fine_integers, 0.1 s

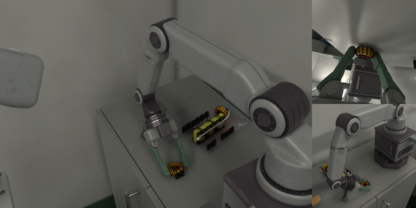R 286 85 22, -73 0 -68, 0 -100 1, 45. Camera -257 387 721, 72 -34 -61, -47 -88 -6
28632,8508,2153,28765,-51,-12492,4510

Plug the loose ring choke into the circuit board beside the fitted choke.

29557,8603,4302,28296,-1097,-11532,3521
